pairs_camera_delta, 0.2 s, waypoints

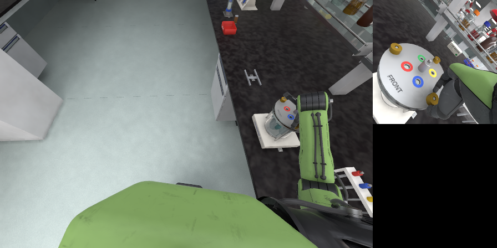R 509 3 634, 5 59 80, 94 -31 17, 19, tips 13 22 124, 16 69 125, 7 43 68, -10 41 60. Base. Camera 1589, 0 -49 -87

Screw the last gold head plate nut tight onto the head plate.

position x=-1 y=+0 z=+1 rotation rx=-8.5 ry=-5.2 rz=-20.6 grip=+1 thumb thumb_x=+1 thumb_y=+0 thumb_z=+0 index index_x=+0 index_y=+0 index_z=+0 middle middle_x=-1 middle_y=+0 middle_z=+5 ring ring_x=+0 ring_y=-1 ring_z=+5 | base forward=+0 left=+0 turn_left=+0.0
